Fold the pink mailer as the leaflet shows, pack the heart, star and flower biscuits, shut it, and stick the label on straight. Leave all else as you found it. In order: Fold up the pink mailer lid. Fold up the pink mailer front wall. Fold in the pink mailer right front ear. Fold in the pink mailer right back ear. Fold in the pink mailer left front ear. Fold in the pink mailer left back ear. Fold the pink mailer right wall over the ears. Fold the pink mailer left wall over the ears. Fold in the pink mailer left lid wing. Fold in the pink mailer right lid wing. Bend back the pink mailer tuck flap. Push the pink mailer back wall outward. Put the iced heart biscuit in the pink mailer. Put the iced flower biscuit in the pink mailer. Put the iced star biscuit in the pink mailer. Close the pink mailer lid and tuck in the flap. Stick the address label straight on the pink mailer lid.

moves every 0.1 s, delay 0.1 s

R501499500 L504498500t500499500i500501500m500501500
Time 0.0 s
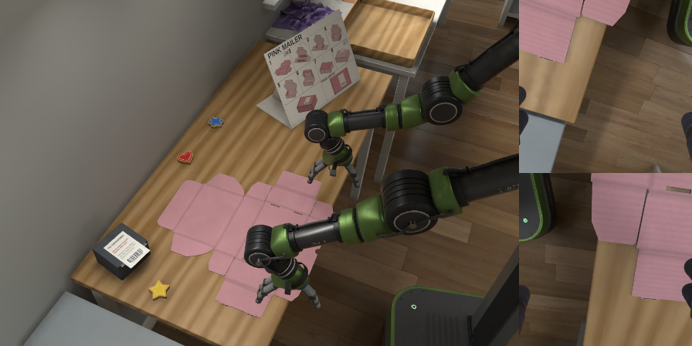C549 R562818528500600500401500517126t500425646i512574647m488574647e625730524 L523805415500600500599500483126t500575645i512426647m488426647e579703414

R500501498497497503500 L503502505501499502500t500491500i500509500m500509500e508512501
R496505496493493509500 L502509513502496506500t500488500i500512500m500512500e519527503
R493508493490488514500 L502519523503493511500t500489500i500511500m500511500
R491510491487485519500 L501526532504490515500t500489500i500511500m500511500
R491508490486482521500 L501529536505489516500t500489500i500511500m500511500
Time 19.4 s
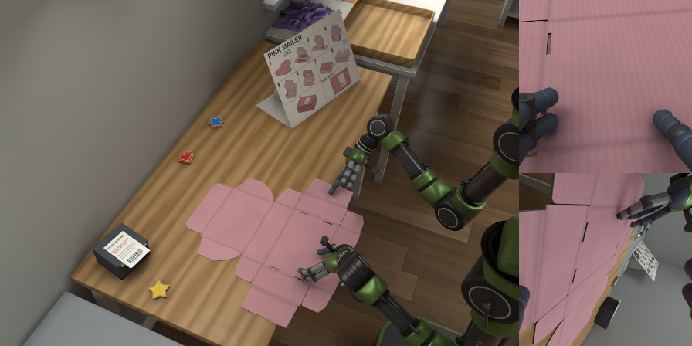C549 R566823526448536423517416449126t500423644i512574647m488574647e652815499 L543837464442573535558507581080t500550645i512452647m488452646e629817376

R470472521494496501500t500494497 L501504499t500499500
R462475525492496504500t500509505
R454482530489497506500t500514508 L501502499
R449489532487498507500t500513507
R448498531486499507500t500508504
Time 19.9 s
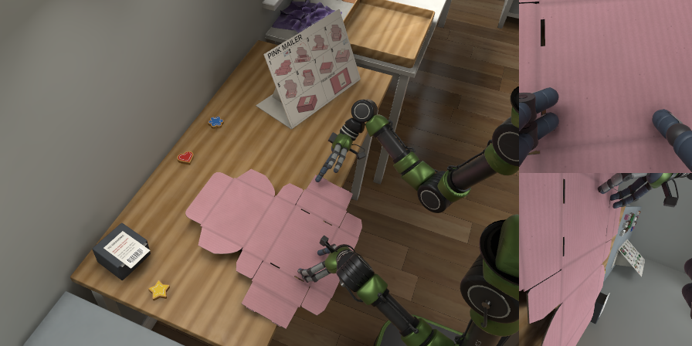C549 R554813534452528417521412458126t500417642i512574647m488574647e640809513 L544838464442574535558507581079t500549645i512452647m488452647e629817376

R449506527486500507500
R453516520486500507500 L502504498
R459523513487500506500 L503504498
R467525507489501506500
R475522504492501504500
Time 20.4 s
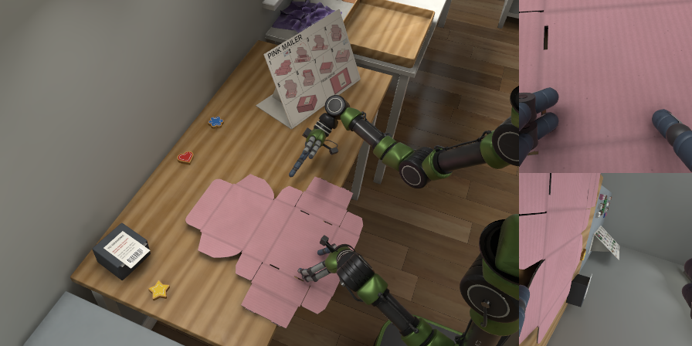C549 R534815544453506412530407477126t500425646i512574647m488574647e626797526 L544838464442574534558507581079t500549645i512452647m488452647e629817376

R485515501
R493507500498501501500
hold
hold
hold
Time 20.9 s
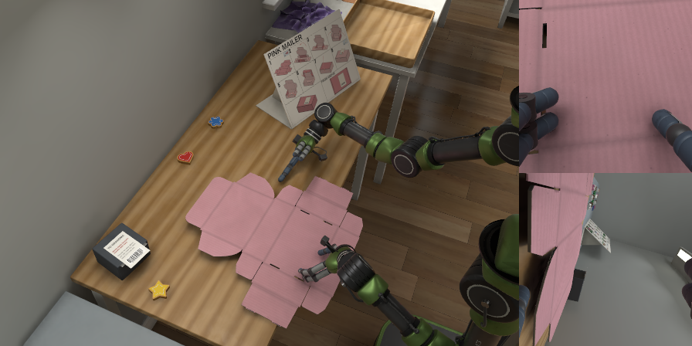C549 R528821545452498412534407484126t500425646i512574647m488574647e620792530 L544838464442574535558507581080t500549645i512452647m488452647e629817376

R500500499 L501505498
L501507498m500503500
hold
hold
L501504499
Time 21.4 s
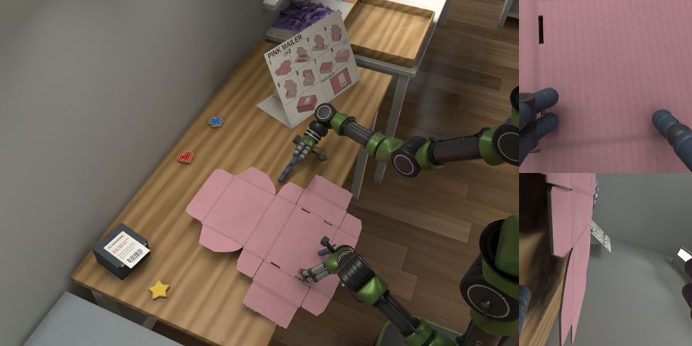C549 R528821545452498412534407484126t500425646i512574647m488574647e620792530 L544839464442574535558507581079t500549645i512452647m488453647e630817375

hold
Lm500501501
hold
hold
Lm500501500
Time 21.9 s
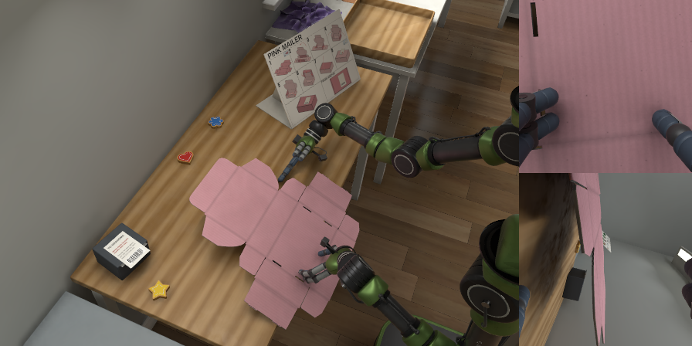C549 R528821545452498412534407484126t500425646i512574647m488574647e620792530 L544839464442574535558507581079t500549645i512452647m488453647e630817375

hold
hold
R496499490500499500500
R491500481499499500500 Lm500500501
R485500470498498499500
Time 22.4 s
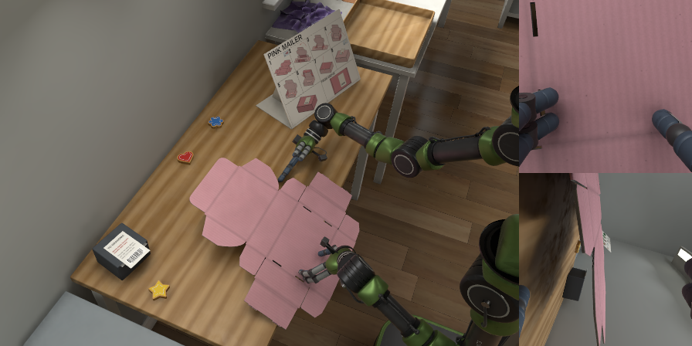C549 R528821545452498412534407484126t500425646i512574647m488574647e620792530 L544839464443574534558507581079t500549645i512452647m488453646e630817375

R482500463497497499500
R480500460497497498500
R480500459497497498500 L501502499501500500500
R482500463 L504498502504500505500
R485500469498498499500 L507494505507499511500
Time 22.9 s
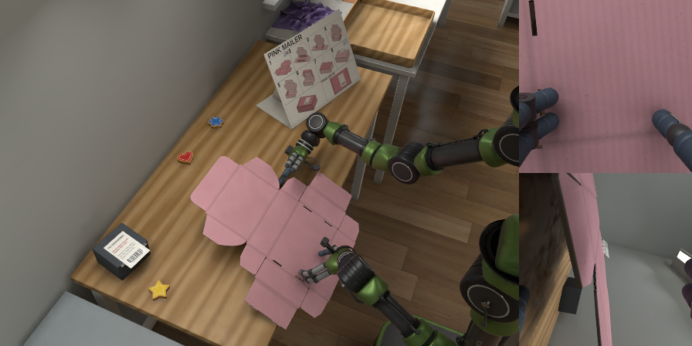C549 R521821531455496411532406488126t500425646i512574647m488574647e617793524 L544839464442574534558507581079t500549645i512452647m488453647e630817375

R490499479 L509490509510499516500m500500499
L509488511512499519500
L503489514513499520500
L496492517513500521500
L486496520513501521500
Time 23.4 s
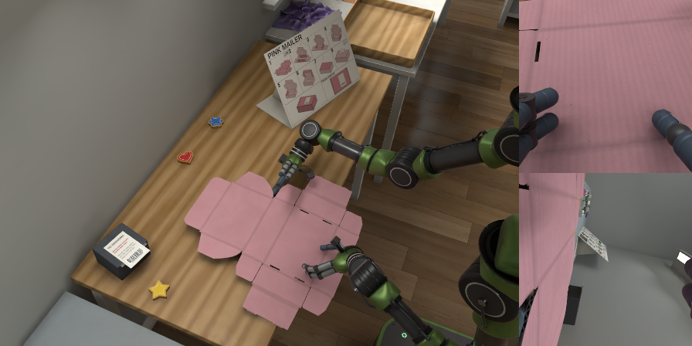C549 R517821523456495410532406490126t500425646i512574647m488574647e615794521 L546835468428555542555508583079t500549645i512452647m488452646e636815367

L480500521513502521500
L478506520512501519500
L480512517509501516500
L485516511506500510500
R502499499500500501500 L491516507
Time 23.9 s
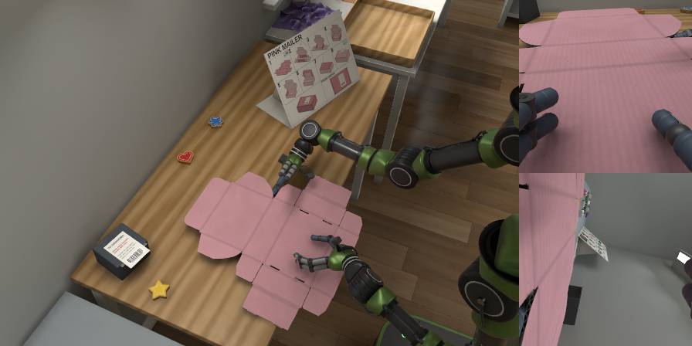C549 R517821523456495410532406490126t500425646i512574647m488574647e615794521 L538836476418528550554510584079t500549645i512452647m488452646e633816370

R506500499499500507500 L496513503
R510500499498501514500 Lm500500501
R514500500498501519500
R516497499499499522500t500503501
R518491499500495523500 Lt500501500
